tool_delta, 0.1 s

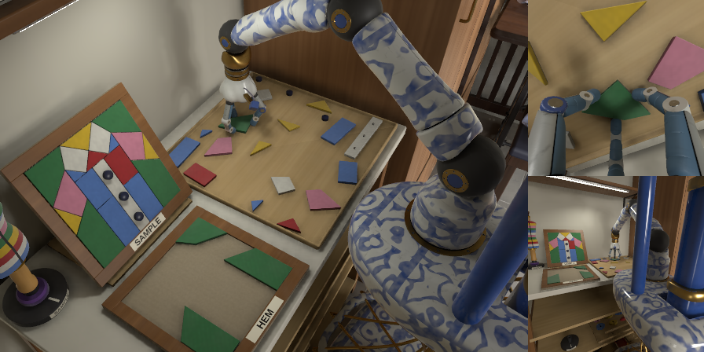R -70 823 964, 0 100 0, -100 0 4, 53, tips 0 -34 146, 30 17 146, -30 17 146. Base. Camera 845, -1 73 68, 100 1 0

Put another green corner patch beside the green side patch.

R507500481500500502485t500505499i493496498m506497498 B500500500
